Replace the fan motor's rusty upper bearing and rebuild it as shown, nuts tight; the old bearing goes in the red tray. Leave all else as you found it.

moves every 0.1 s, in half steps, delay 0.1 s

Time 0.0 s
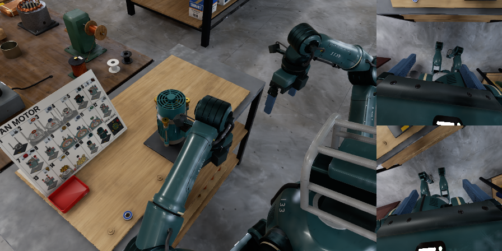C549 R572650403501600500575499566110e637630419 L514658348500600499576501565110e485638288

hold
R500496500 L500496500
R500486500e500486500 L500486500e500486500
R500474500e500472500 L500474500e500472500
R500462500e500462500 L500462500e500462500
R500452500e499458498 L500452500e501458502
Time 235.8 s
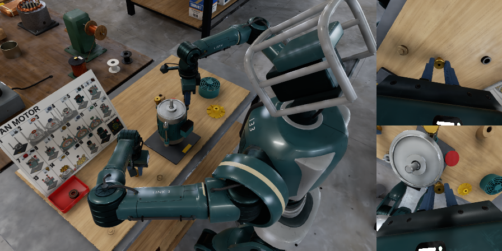C549 R503691446500600500504500600025e566639487 L455739393500600500400500506025e457655323

R500500500498614501500
R500500500498618501500e500484497
R500500500498618501500
R500500500498620501500
R500500500498620501500
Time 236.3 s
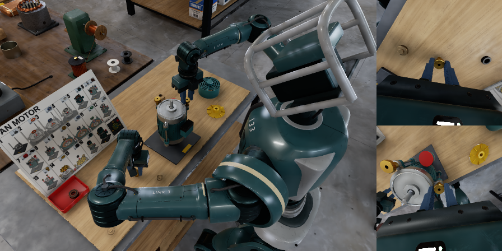C549 R503691446500600500585499553025e566636487 L455739393500600500400500506025e457655323

R500500500498618501500
R500500500500618503500e506488501
R500500500500618503500
R500500500500620503500
R500500500500620503500e503486498
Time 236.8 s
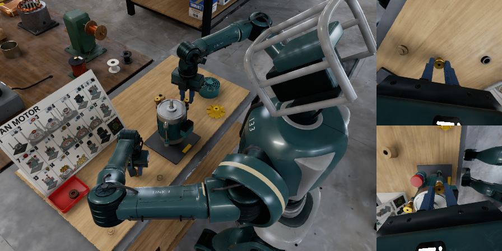C549 R503691446500600500579500439025e566634487 L455739393500600500400500506025e457655323

R500500500500618500500
R500500500500618500500
R500500500500618500500
R500500500500618500500e500486497
R500500500500618500500
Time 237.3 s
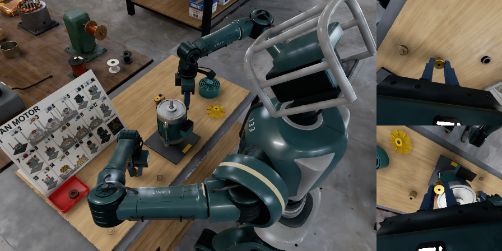C549 R503691446500600500493500400025e566631486 L455739393500600500400500506025e457655323

R500500500498620501500
R500500500498620501500e502482496
R500500500498618501500
R499500498498618501500
R499500498498620501500
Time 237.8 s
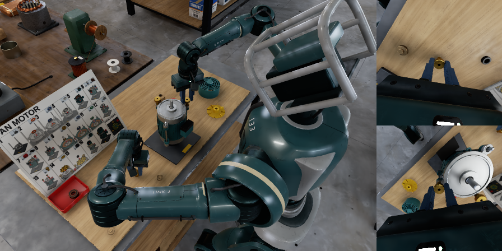C549 R503691446501600500408501461025e566627485 L455739393500600500400500506025e457655323

R499500498500620503500e503480493
R499500498500610503500
R499500498498568501500
R499500498500526500500
hold
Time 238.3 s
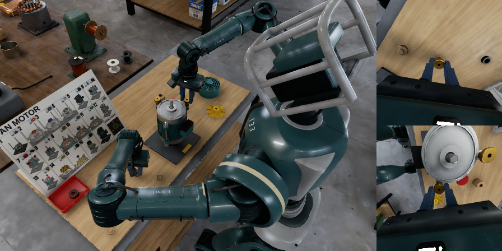C549 R503692446501600500411500545025e566623483 L455739393500600500400500506025e457655323

hold
R499500498500488500514
R499500498500472500509
R499500498500436500500
R501500502500402500500
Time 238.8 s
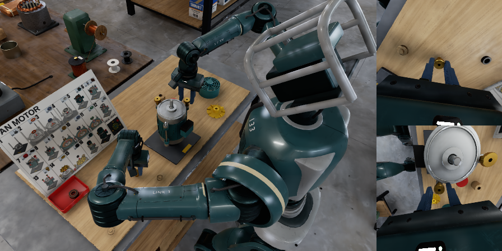C549 R503691446500600500405500532034e566623483 L455739393500600500400500506025e457655323

R501500502500384500500
R501500502500382500500e501512504
R500500500501382502500
R500500500501382502500
R500500500502382499500
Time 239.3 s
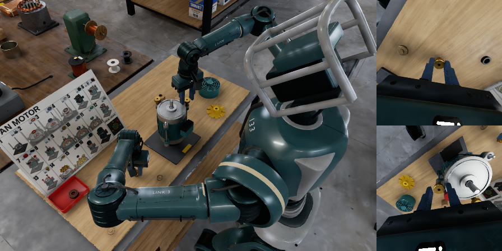C549 R503691446500600500426500433034e567627485 L455739393500600500400500506025e457655323

R500500500502382499500
R500500500500382500500
R500500500500380500500e500510503
R500500500500380500500
R500500500502382499500
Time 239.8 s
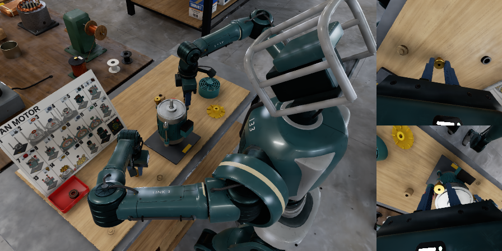C549 R503691446500600500527500404034e566632486 L455739393500600500400500506025e457655323

R500500500502382499500
R500500500500380500500
R500500500500380500500e501508502
R501500502500382500500
R500500500500382500500
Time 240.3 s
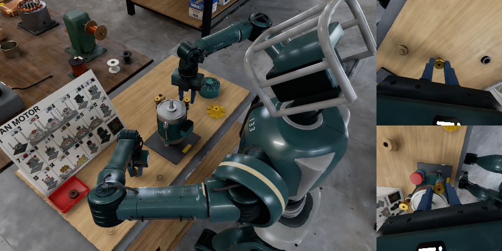C549 R503691446500600500600500491034e566635487 L455739393500600500400500506025e457655323

R500500500500382500500
R500500500502382499500
R500500500502382499500e501502502
R500500500500380500500
R500500500500380500500
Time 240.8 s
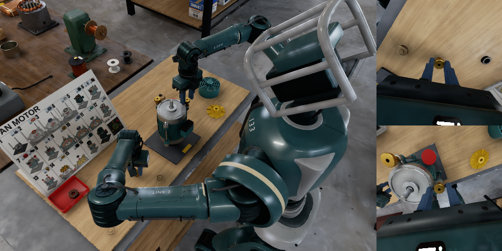C549 R503691446500600500562500578034e566637487 L455739393500600500400500506025e457655323

R500500500500382500500
R500500500502390499500
R500500500502430499500
R500500500500474500500
R500500500
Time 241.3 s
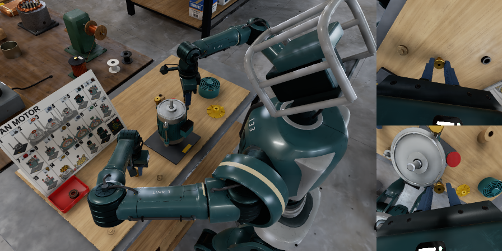C549 R503691446500600500481500598034e565640487 L455739393500600500400500506025e457655323

hold
R500500500500502500466
R500500500500510500500
R500500500500524500500
R500500500500558500500e503490500
R500500500500592500500
